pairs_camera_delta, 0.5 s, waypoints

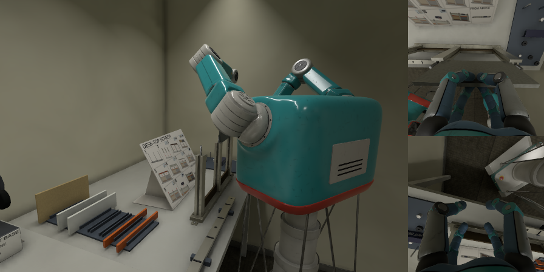R 303 118 1148, -3 98 20, -76 10 -64, 49, tips 0 -31 123, 32 0 123, 0 31 123, -31 0 123. L 111 -79 1100, -6 98 19, -43 -20 88, 9, tips 0 12 122, 12 0 121, 0 -11 121, -12 0 121. Base. Camera 477, 3 -98 -19

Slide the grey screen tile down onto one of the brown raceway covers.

R: position x=-1 y=+0 z=+0 grip=-1 thumb thumb_x=+0 thumb_y=+0 thumb_z=+0 index index_x=+0 index_y=+0 index_z=+0 middle middle_x=+0 middle_y=+0 middle_z=+0 ring ring_x=+0 ring_y=+0 ring_z=+0 | L: position x=+0 y=+20 z=+4 grip=-9 thumb thumb_x=+0 thumb_y=-8 thumb_z=-4 index index_x=-10 index_y=-3 index_z=-4 middle middle_x=+1 middle_y=+16 middle_z=-10 ring ring_x=+11 ring_y=-3 ring_z=-6 | base forward=+0 left=+0 turn_left=+0.0
